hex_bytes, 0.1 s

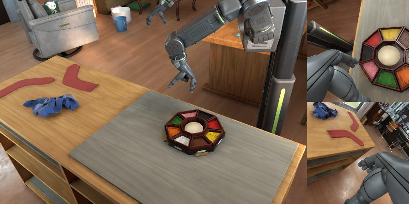R -26 546 1455, 0 100 0, -99 0 14, 81, tips 13 -10 103, 18 89 104, 3 90 105, -11 90 102, -24 88 86. L 60 627 934, -40 91 -4, -90 -41 -16, 81, tips 13 10 103, 20 -88 105, 6 -90 106, -8 -34 55, -18 -33 50. Base. Camera 1681, -5 59 80, 100 9 0

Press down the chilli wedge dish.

done
